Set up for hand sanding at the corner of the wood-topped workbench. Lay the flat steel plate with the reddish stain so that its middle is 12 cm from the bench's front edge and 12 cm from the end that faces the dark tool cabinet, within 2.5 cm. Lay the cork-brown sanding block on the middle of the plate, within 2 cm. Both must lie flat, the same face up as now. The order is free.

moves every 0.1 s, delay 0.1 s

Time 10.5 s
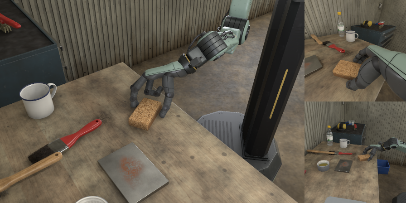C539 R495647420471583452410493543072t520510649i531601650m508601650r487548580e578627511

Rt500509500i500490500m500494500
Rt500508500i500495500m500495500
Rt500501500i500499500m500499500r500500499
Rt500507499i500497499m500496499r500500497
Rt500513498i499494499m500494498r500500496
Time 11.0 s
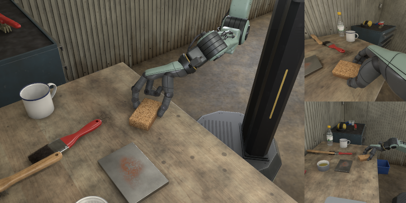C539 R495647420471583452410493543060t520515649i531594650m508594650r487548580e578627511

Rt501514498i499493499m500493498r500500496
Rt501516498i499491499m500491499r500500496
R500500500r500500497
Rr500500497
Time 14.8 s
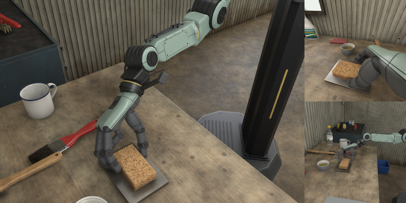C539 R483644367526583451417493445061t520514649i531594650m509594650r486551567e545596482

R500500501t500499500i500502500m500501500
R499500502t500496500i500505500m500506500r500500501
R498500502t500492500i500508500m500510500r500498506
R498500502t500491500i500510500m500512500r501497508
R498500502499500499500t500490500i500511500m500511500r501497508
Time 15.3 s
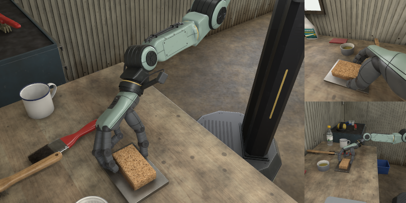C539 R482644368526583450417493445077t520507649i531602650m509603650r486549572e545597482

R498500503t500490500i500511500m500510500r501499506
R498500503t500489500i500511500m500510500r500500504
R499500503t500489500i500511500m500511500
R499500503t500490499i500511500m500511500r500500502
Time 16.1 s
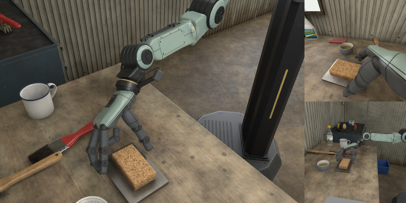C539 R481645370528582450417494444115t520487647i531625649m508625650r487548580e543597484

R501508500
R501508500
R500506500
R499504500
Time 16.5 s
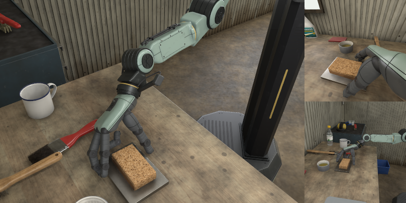C539 R481648369527582450417494444115t520487647i531625649m508625650r487548580e543597483

R500503500
Rm500501499
hold
hold
R500500501t499509502i500497501m500497501
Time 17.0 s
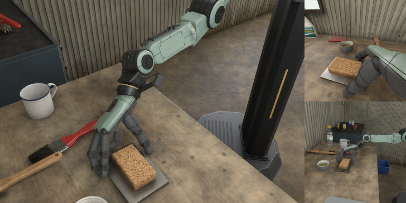C539 R481648369527582450417494444115t520487647i531625649m509626649r487548580e543596483

R501499501t499510502i500493501m499493501
R500499500t499509501i500490500m499490500
Rt499506500i500490500m500501500
Rt499504500i500497500m500502500
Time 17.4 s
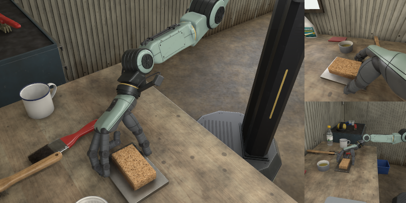C539 R481648369528582450417494444105t520495649i531616650m508622650r487548580e543596483

Rt499500500i500497500
Rt499507501m500496500
Rt500518502i500492501m500489501r500501497
Rt500529501i499488501m500484500r500500496
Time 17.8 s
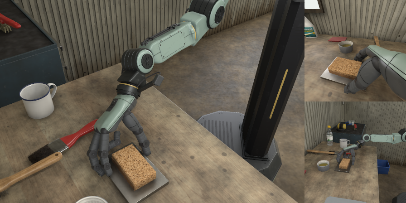C539 R481648370528582450417494444102t520496649i531611650m508623650r487548580e543596483

Rt500531501i499488501m500484501
Rt500531500i499492500m500482500r500500497
Rm500481500r500500497
R499501499m500480500r500500497
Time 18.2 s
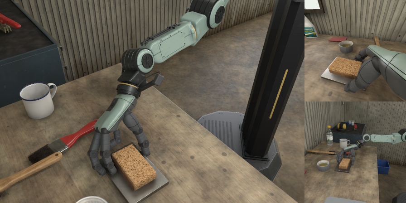C539 R481648370528582450417494444094t520499649i530602651m508623650r487549575e543597483

Rr500501497
R499501500r500501497
R500502506
R500503513r500501497
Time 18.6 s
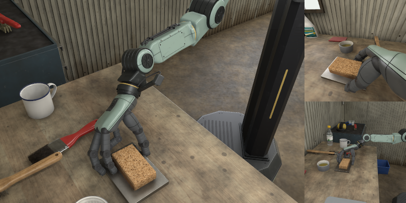C539 R481648370528582450417494444093t521500649i530601651m508623650r487549571e544598484

R501502523
R503502533t497526499m500476500r500501498
R505502540t495525499m500475500r500501498
R506502544
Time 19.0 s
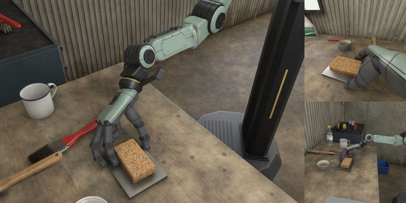C539 R482648380527582449417493445091t524504650i530601651m507626649r487551568e549609494

R506502546
R505502547
R505502548t493524499i500497500m501474500
R504502548
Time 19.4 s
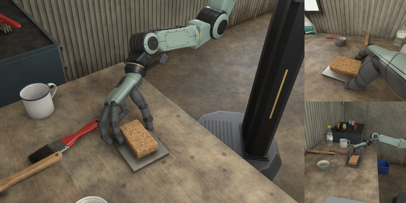C539 R484648397526582449417493445091t523504650i530601651m507626649r487551567e554617505

R501502547
R497502547
R492502547
R488502546t492525499m502474500
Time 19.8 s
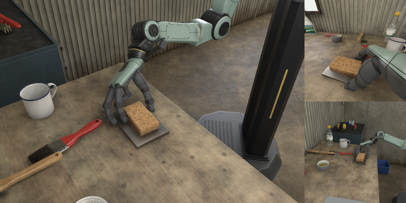C539 R484648420527582449417493445091t523503650i531600651m507626649r487551567e560625519

R483502544t491524499i499499500m502476501
R479502543
R476502542
R474502541t491523499i499500500m500474500
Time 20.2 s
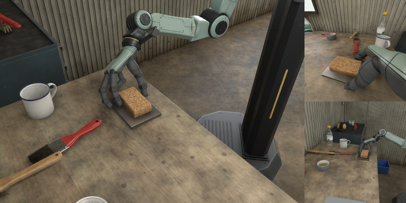C539 R477648438528582449417494445091t522503650i531600651m509626649r487551567e558625526

R472502540
R472502539
R475502534
R478502529t492523499m501476500
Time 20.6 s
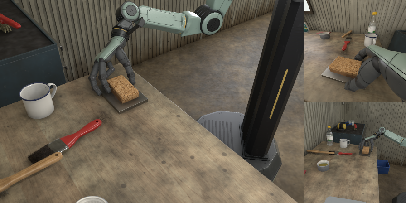C539 R466648454528582449417494444091t522503649i531600651m509626649r487551567e552624530

R483502522
R488502516
R493502509t492522500i500501500
hold
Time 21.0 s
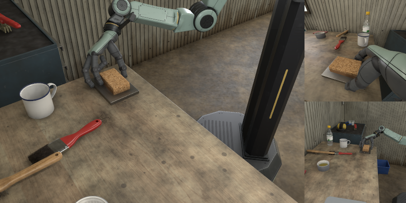C539 R460648462528582450417494444091t521503649i531599651m509626649r487551567e548622532

Rt492521500
Rt492523499i499501500m500475501
Rt494518500i499500500m500481501
Rt498506500m500494501
R498501502t500499500i500501500m500501500
hold
R499498501t499499500i500502500
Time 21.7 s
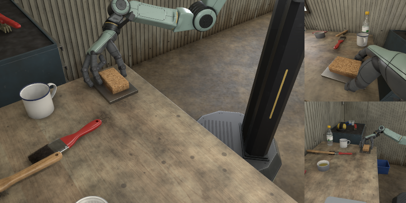C539 R460648462528582450417494444094t522501649i532600651m510627649r487551567e548622532

R500491500i500502500
R500482500t500498500i500504500
R500469500t500493500i500509500r500499504
R501458501500500501500t499489498i499516499m499499500r500497507
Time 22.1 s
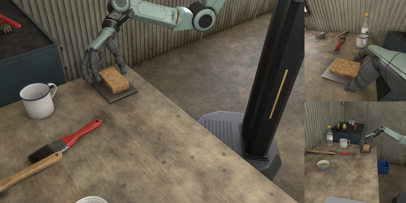C539 R460642463527582450417494445097t521499649i532603651m510627649r487551567e547621532

R507452504499500503500i499515499r500497508
R513451507497500504500t499494499i499513499r500499507
R518455511497500504500r500500505
R521462513497499504500i500504499r500500504
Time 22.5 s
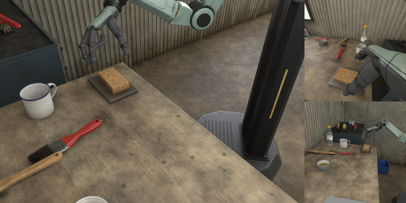C539 R463621465523582448417488445115t520488648i531623650m509626649r487548576e547621532

R518473511
R513483507499499501500
R507492504
hold
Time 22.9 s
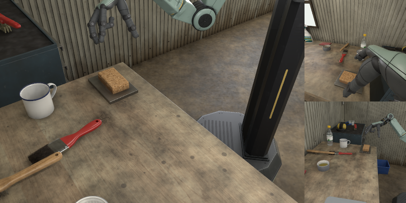C539 R470610469519582446418483445115t520488648i530620651m509626649r487548579e549623534

R500500500
hold
hold
hold
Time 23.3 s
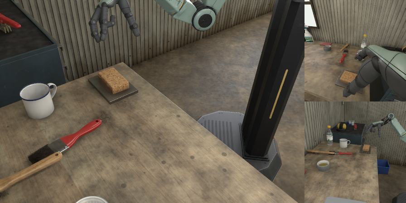C539 R470610469520582446418484445115t520488648i530620651m509626649r487548579e548622534

Rm499499501
hold
Rm500499500
hold
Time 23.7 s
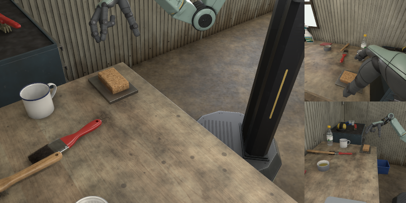C539 R470610469520582446418484445115t520488648i530620651m508625650r487548579e548622534

hold
hold
hold
hold
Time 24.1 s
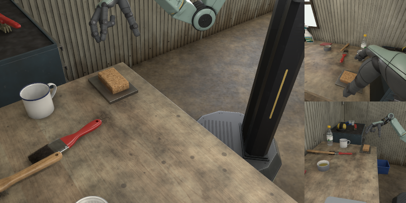C539 R470610469520582446418484445115t520488648i530620651m508625650r487548579e548622534

done
